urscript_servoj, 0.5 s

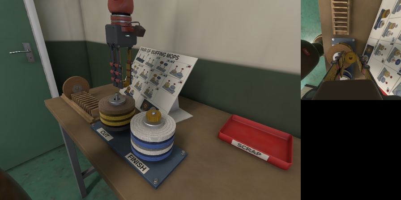R joints 13 6 30 97 1 47 -79, 540 -115 181, 0 1 -100, 91 -41 -1, 38. Torso joints 254. Base. Camera 87 -328 344, 87 21 -44, 25 -97 4
servoj([0.2278, 0.1074, 0.5267, 1.6911, 0.0107, 0.8180, -1.3832])
rq_move(182)
set_torso([0.254])
set_base([0.000, 0.000, 0.0000])

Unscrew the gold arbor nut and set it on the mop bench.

servoj([0.2088, 0.2278, 0.5161, 1.5796, 0.0050, 0.8156, -0.3480])
rq_move(201)
